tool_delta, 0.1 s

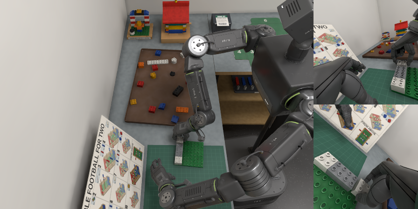R 60 1060 602, 0 100 0, -99 0 12, 16, tips 13 19 104, 12 57 105, 5 38 52, -8 35 48, -18 35 43. L -8 1028 441, 20 81 55, 66 30 -69, 81, tips 13 10 103, 18 -89 104, 3 -90 105, -11 -90 102, -24 -88 86. Base. Camera 1093, -4 79 61, 100 5 0

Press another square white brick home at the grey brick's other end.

R503500504500500500485t502530488i506470487m500500500r500501499l500501500 L500500500t500500500i500500500 B500500500
